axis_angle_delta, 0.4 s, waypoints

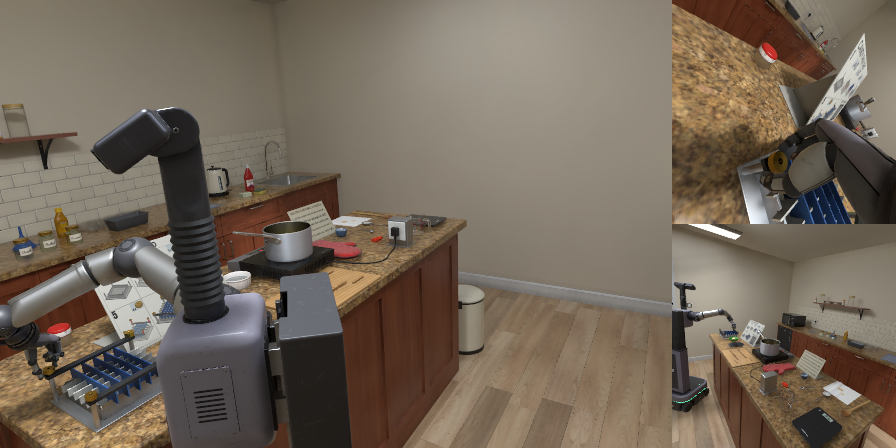R 527 -386 91, -1 -1 -100, -19 -98 1, 22, tips 13 15 104, 13 63 105, 5 36 62, -8 33 54. Base. Camera -100 666 657, -8 -96 -26, -99 11 -8

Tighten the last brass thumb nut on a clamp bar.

position: 0.0 0.0 0.2; rotation: 0.00 0.00 1.00 44.5; gripper: 2.2; thumb: 0.0 0.0 0.0; index: 0.0 -0.1 0.0; middle: 0.0 0.0 0.0; ring: 0.0 0.0 0.1
base: 0.0 0.0 0.0
